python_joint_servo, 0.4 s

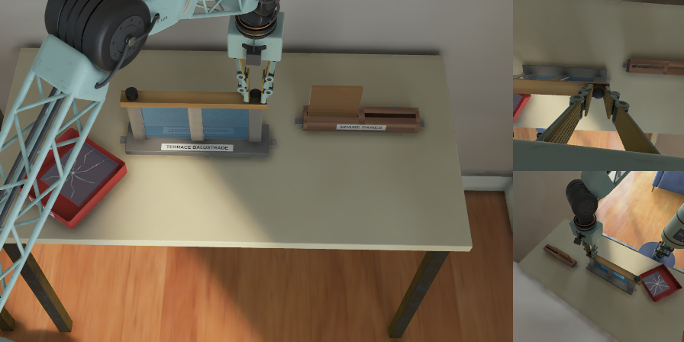R joints 35 46 81 0 53 149, 764 -522 223, 0 -1 -100, -7 -100 1, 28. Torso joints 161. Camera -313 -532 1614, 52 0 -85, 2 -100 1
arm.servo_j([0.617, 0.800, 1.418, -0.006, 0.921, 2.604])
arm.gripper.move(0.028)
torso.move(0.161)

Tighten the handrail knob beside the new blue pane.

arm.servo_j([0.616, 0.801, 1.417, -0.007, 0.923, 2.939])
arm.gripper.move(0.022)
